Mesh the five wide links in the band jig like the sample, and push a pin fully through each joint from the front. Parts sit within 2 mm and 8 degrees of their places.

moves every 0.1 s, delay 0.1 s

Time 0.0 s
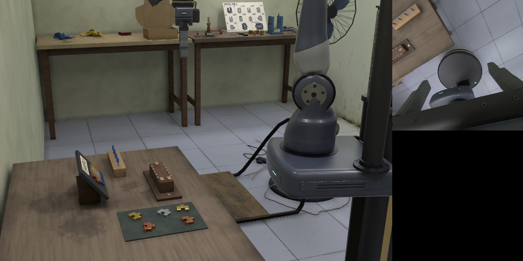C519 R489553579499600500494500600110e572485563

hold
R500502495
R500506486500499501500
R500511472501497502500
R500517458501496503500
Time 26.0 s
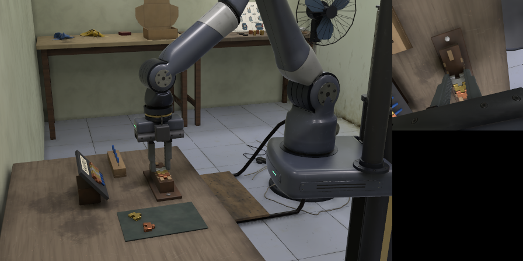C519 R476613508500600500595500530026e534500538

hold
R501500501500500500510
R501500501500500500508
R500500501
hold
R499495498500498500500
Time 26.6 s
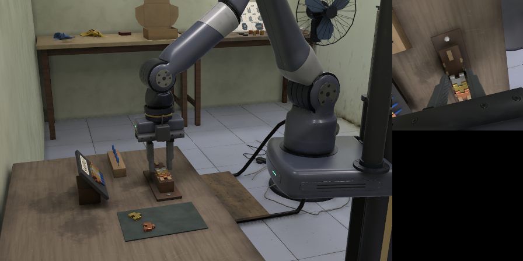C519 R476613508500600500595500530033e534500538

R498487492500495500500
R496483482500483500500
R494484473500465500500
R492487466500452500500
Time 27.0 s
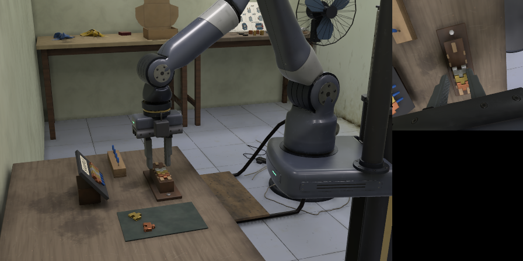C519 R475607502500600500588500547034e535500535

R492490464499448500500
R492494465499449500500
R492497465499448500500
R492501465500448500500
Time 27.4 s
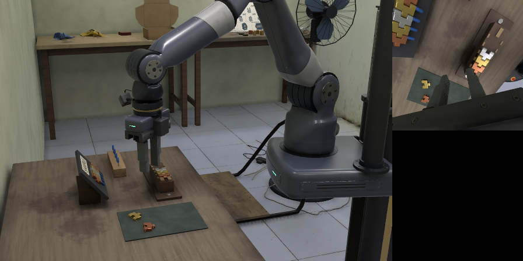C519 R471604487500600500531500595034e531505528

R492504465500448500500
R492509465499448500500
R492515465499448500500
R494520471499460500500
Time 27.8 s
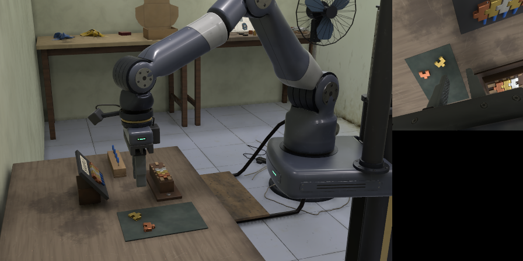C519 R467607471500600500454500589034e526515518

R496523482500480500500
R499519492500494500500
R500509498
R500501500
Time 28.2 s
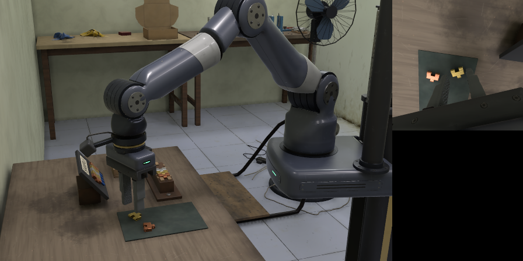C519 R466616463500600500431500573034e523522514

hold
hold
R501501501
R501503502
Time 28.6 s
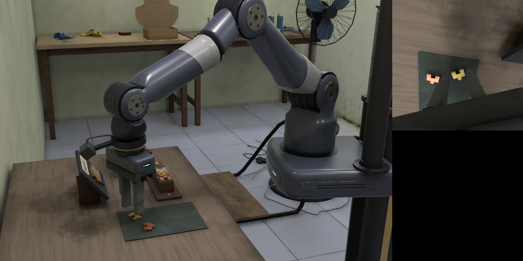C519 R465616463500600500432500573034e523522514

R501507502
R500510502
R500509501
R501505501
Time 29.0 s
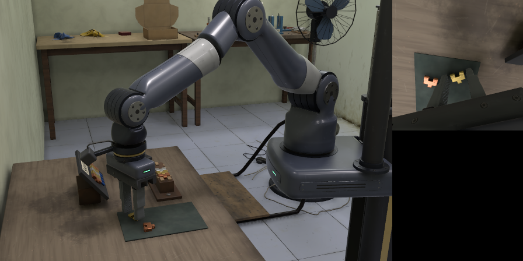C519 R465620464500600500432500573034e522523513

R501502501
hold
hold
R501499501499500500492
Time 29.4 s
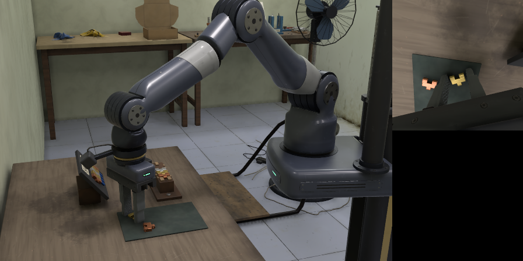C519 R465621464500600500432500573034e522524513

hold
hold
R500498500500499500492
hold
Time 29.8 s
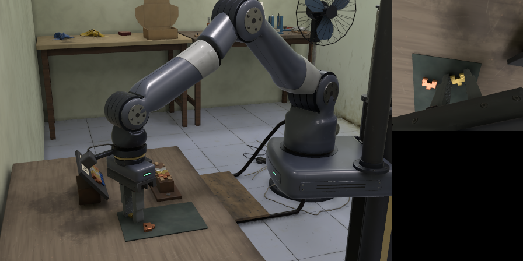C519 R465621464500600499432501573026e522523513

R501499501
hold
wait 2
R501487504500502500500
R502475510500506500500
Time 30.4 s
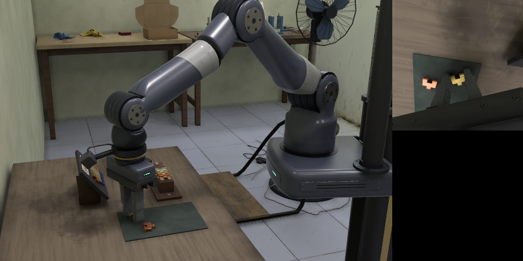C519 R465619464501600500432501573026e523522514

R505468522500523501500
R507470532500542501500
R508475537500551500500
R508482539501553499500
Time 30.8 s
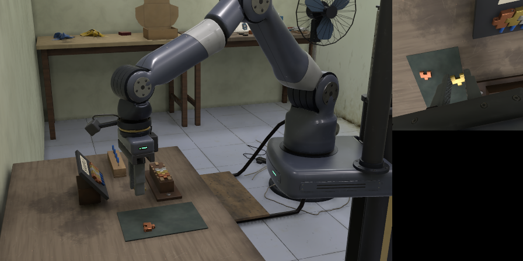C519 R468607476499600499478501598026e528511523

R508488539501552499500
R508492540500552500500
R508495540500553500500
R508498540501552500500
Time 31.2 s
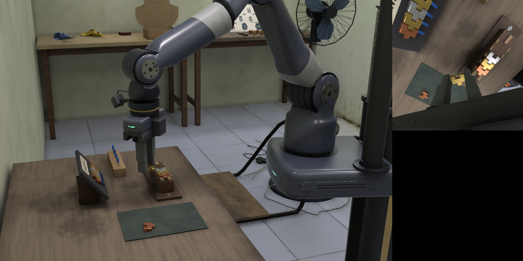C519 R471604491500600499545501589026e532504530

R509502542501552500500
R509506542500549500500
R507511533500532500500
R504515522501514500500
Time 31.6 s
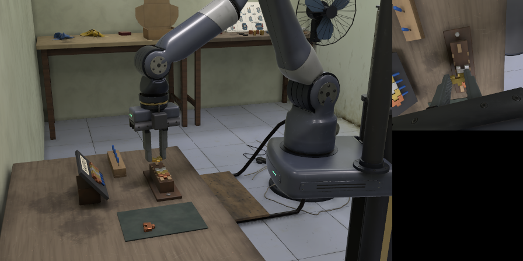C519 R474606508500600499593500536026e536499539

R502512511
R501506504
hold
hold
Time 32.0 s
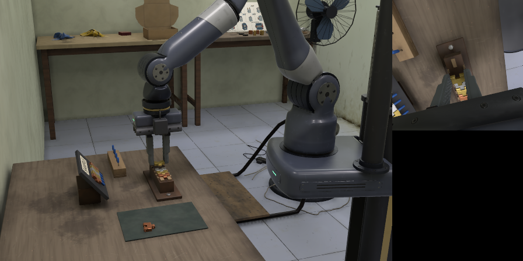C519 R475610512500600500595500530026e535499540

hold
R501499500
R501500500
R501502500
R501504500
hold
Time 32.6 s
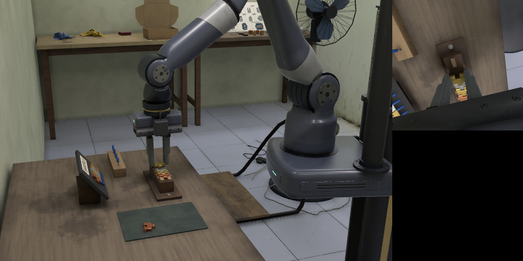C519 R475611512500600500595500531026e534499540

hold
hold
R500501501
R500502501
R501503501
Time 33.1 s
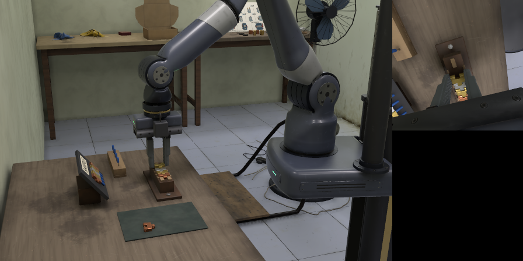C519 R475612512500600500595500531026e534499540

R501502501
hold
hold
R501500501500501500510
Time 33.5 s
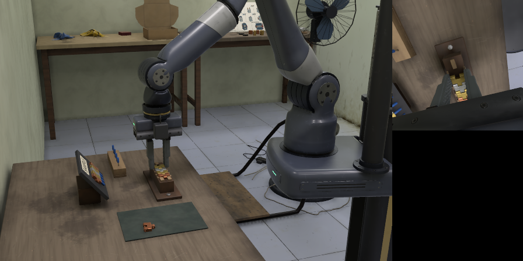C519 R475613512500600500595500531026e533500540

R501500501500501500508
hold
hold
R500498499500499500500
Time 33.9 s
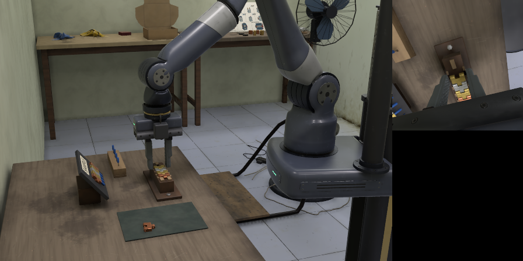C519 R475613512500600500595500530033e533500540

R500491493500497500500
R500484484500493500500
R499482466499478500500
R499484450499463500500
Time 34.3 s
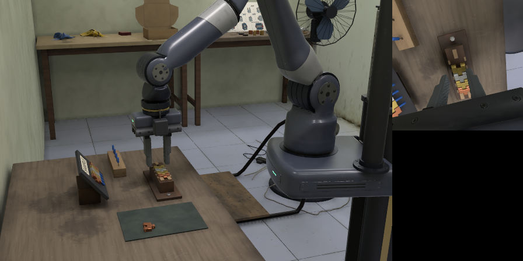C519 R475607504500600500589500545034e535500537

R499489442500455500500
R499493440500452500500
R499499439499451500500
R499504440499452500500
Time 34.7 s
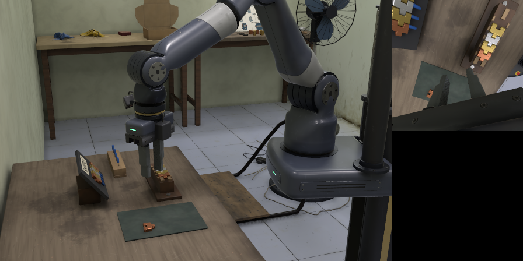C519 R474604481500600500547500588034e533504528

R499513442499454500500
R499520446499459500500
R500523465499475500500
R501523482
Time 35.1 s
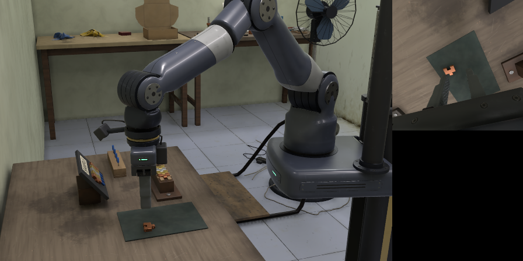C519 R473611456500600500485500599034e529517513

R500514494499499500500
R500504499
hold
R501499502500500500500
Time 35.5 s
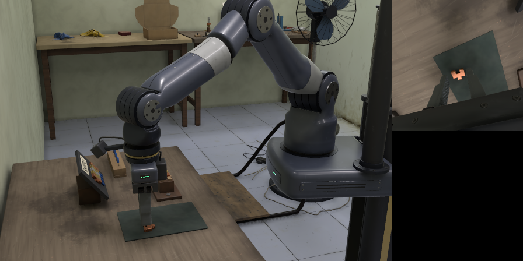C519 R473616453500600500482500598034e527522509

hold
R500501501
R500504501
R501507501
R501509501
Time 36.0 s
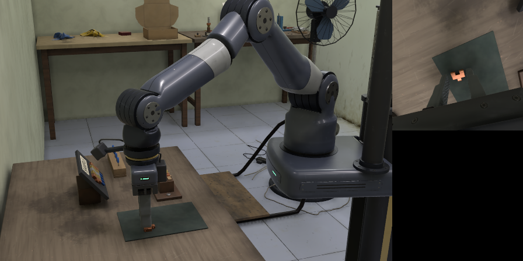C519 R473618453500600500482500598034e527523508

R501509501
R501506501
R501502501
hold
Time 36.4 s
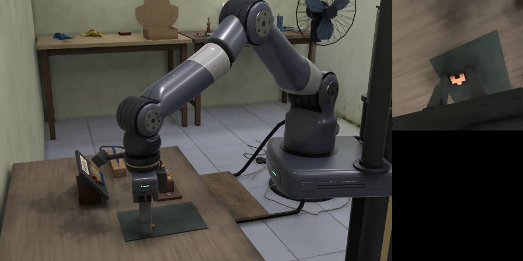C519 R473621453500600500482500598034e526524508

R500499501500500500492
hold
hold
R501499501500500501492
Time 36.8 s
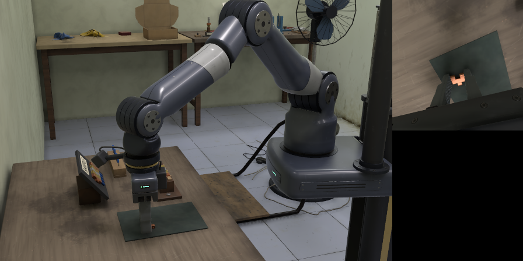C519 R473621453501600500482500598026e526525508

hold
hold
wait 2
R501489504
R501479509500503500500
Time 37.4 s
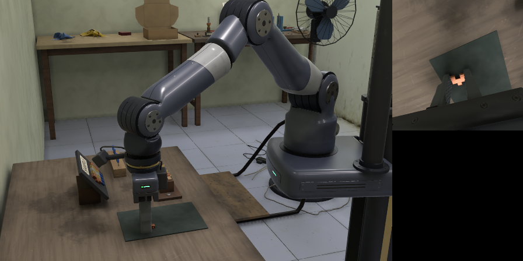C519 R473621453500600500482500598026e526524508

R500470523500515500500
R500469538500527500500
R501473549500535500500
R501480554500540500500
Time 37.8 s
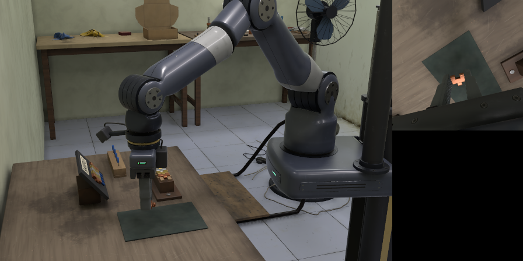C519 R473610463500600500503500600026e529515515

R501486556500542500500
R501490557500542500500
R501495556501541500500
R501499557501540500500
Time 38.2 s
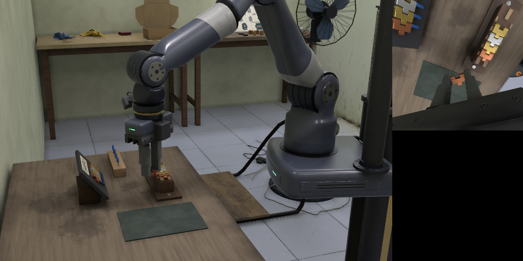C519 R474604486500600499560501580026e534503529

R501504555500537500500
R501508553500533500500
R501511538501520500500
R501513522
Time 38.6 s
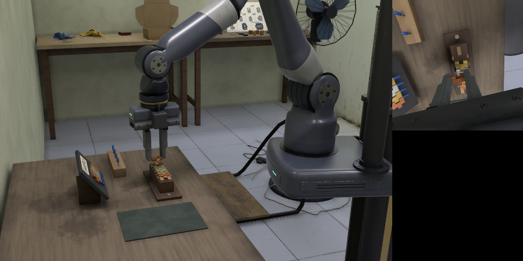C519 R474606512500600499595500532026e536498542

R500510510
R500505503
hold
R501500500
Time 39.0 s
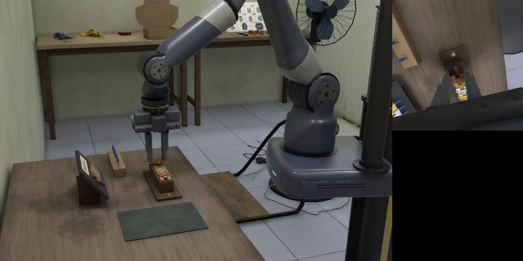C519 R474610516500600500595500530026e534498542

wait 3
R501500501
R501502501
R500503501
R500502501
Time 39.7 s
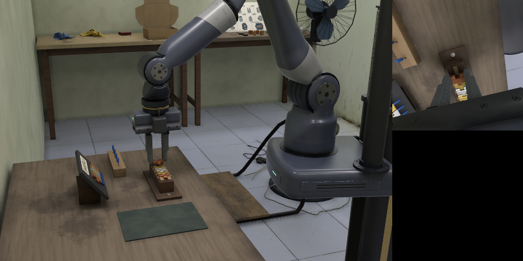C519 R474611516500600500595500530026e534499542

hold
hold
R501499500
R501500499
R501501500
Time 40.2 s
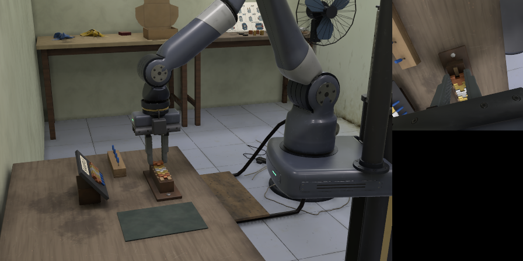C519 R474611516500600500595500530026e534499542

R501502501
R501503501
R500502501
hold
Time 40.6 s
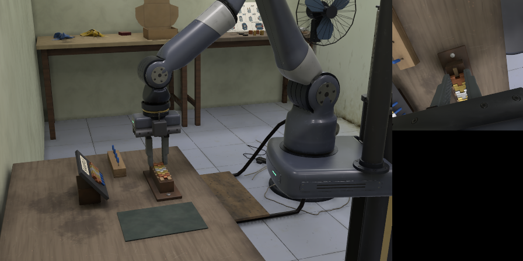C519 R474613516500600500595500530026e533499541

hold
hold
R501500501499500500510
R501500501499500500508
R501499501500500500500
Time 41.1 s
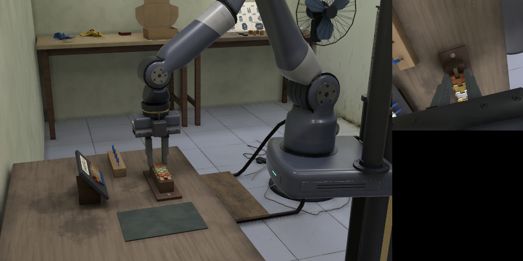C519 R474613516500600500595500530034e533499542

hold
R499495501499499500500
R496488502498496500500
R493484502493487501500
